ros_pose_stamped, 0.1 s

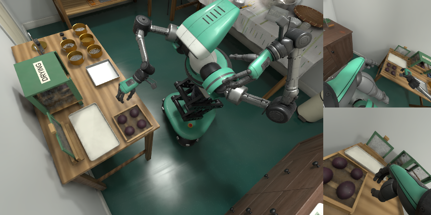R 619 49 87, 29 4 -96, 94 16 29, 22, tips 15 28 124, 24 65 125, 6 66 126, -10 40 66, -21 39 60. L 244 286 433, 46 -63 -63, -65 -72 24, 96, tips 15 12 123, 21 -106 124, 4 -106 125, -13 -107 122, -28 -104 102. Base. Camera 699 576 891, -27 -43 -86, -91 41 8
right_pose: {position: {x: 0.6185, y: 0.0493, z: 0.0868}, orientation: {x: 0.637, y: 0.757, z: 0.109, w: 0.098}}
right_gripper: {position: 0.0221}
right_thumb: {thumb_x: 0.0154, thumb_y: 0.0283, thumb_z: 0.1239}
right_index: {index_x: 0.0237, index_y: 0.0650, index_z: 0.1250}
right_middle: {middle_x: 0.0062, middle_y: 0.0658, middle_z: 0.1256}
right_ring: {ring_x: -0.0099, ring_y: 0.0404, ring_z: 0.0659}
right_little: {little_x: -0.0211, little_y: 0.0389, little_z: 0.0598}
left_pose: {position: {x: 0.2441, y: 0.2858, z: 0.4326}, orientation: {x: 0.859, y: -0.279, z: 0.347, w: 0.252}}
left_gripper: {position: 0.0960}
left_thumb: {thumb_x: 0.0150, thumb_y: 0.0120, thumb_z: 0.1231}
left_index: {index_x: 0.0211, index_y: -0.1056, index_z: 0.1242}
left_middle: {middle_x: 0.0039, middle_y: -0.1062, middle_z: 0.1253}
left_ring: {ring_x: -0.0126, ring_y: -0.1069, ring_z: 0.1215}
left_little: {little_x: -0.0282, little_y: -0.1044, little_z: 0.1022}
base: {forward: 0.0000, left: 0.0000, turn_left: 0.000}

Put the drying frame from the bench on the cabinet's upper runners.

right_pose: {position: {x: 0.5811, y: 0.0949, z: 0.0762}, orientation: {x: 0.639, y: 0.759, z: 0.093, w: 0.083}}
right_gripper: {position: 0.0222}
right_thumb: {thumb_x: 0.0154, thumb_y: 0.0284, thumb_z: 0.1239}
right_index: {index_x: 0.0237, index_y: 0.0649, index_z: 0.1250}
right_middle: {middle_x: 0.0058, middle_y: 0.0661, middle_z: 0.1256}
right_little: {little_x: -0.0216, little_y: 0.0389, little_z: 0.0600}
left_pose: {position: {x: 0.2440, y: 0.2860, z: 0.4323}, orientation: {x: 0.859, y: -0.279, z: 0.347, w: 0.252}}
base: {forward: 0.0000, left: 0.0001, turn_left: 0.000}
